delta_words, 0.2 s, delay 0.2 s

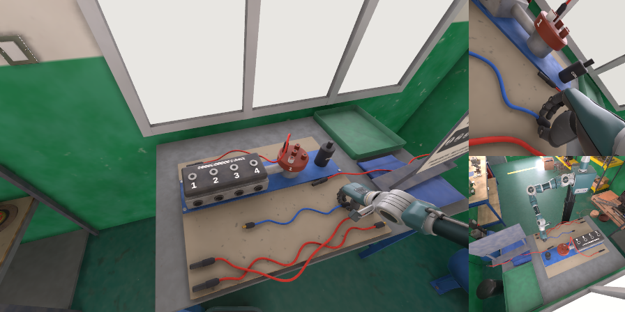R 426 649 343, 16 98 8, -26 -3 96, 18, tips 14 28 124, 25 60 126, 6 61 126, -10 43 56, -22 42 51. Base. Camera 681, 0 74 67, 100 0 0

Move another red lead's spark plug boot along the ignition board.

R right 0 open 14t500495500i499511499m500508500r500497507l500498506 B500500500
